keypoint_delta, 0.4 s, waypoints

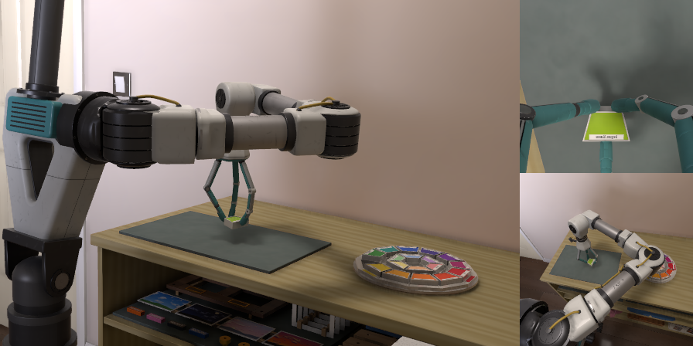R -56 426 1591, 0 100 0, 95 0 32, 34, tips 0 -15 199, 12 6 198, -36 20 200. Base. Camera 494, 1 19 98, 100 -4 0

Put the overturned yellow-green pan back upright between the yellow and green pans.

R570500466513499524486499476t500502499i498501500m508495499 B500500500
